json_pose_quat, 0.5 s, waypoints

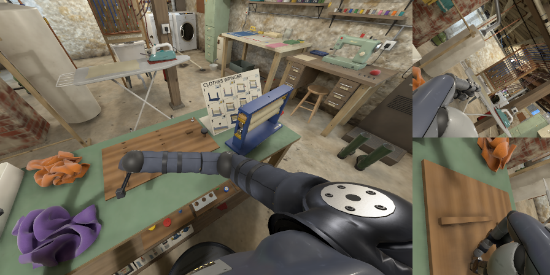R 560 101 30, 28 -24 -93, 66 76 0, 0, tips 14 35 125, 17 53 126, 6 45 63, -10 43 56, -22 42 51. L 414 341 290, 67 -72 17, -73 -68 -3, 96, tips 15 12 123, 21 -106 124, 4 -106 125, -13 -107 122, -28 -104 102. Base. Head -26 46. Camera 123 -35 583, 63 -30 -72, -43 -90 0
{"right": {"position": [0.560, 0.101, 0.030], "rotation": [0.177, 0.344, 0.920, -0.065], "gripper": 0.000, "thumb": [0.014, 0.035, 0.125], "index": [0.017, 0.053, 0.126], "middle": [0.006, 0.045, 0.063], "ring": [-0.010, 0.043, 0.056], "little": [-0.022, 0.042, 0.051]}, "left": {"position": [0.414, 0.341, 0.290], "rotation": [0.295, 0.585, -0.267, 0.707], "gripper": 0.096, "thumb": [0.015, 0.012, 0.123], "index": [0.021, -0.106, 0.124], "middle": [0.004, -0.106, 0.125], "ring": [-0.013, -0.107, 0.122], "little": [-0.028, -0.104, 0.102]}, "base": [0.000, 0.000, 0.000], "head": [-0.450, 0.798]}

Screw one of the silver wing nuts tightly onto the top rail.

{"right": {"position": [0.562, 0.100, 0.083], "rotation": [0.120, 0.347, 0.929, -0.046], "gripper": 0.017, "thumb": [0.015, 0.024, 0.124], "index": [0.015, 0.069, 0.126], "middle": [0.006, 0.044, 0.069], "ring": [-0.010, 0.041, 0.061], "little": [-0.021, 0.040, 0.055]}, "left": {"position": [0.414, 0.340, 0.290]}, "base": [0.000, 0.000, -0.001]}
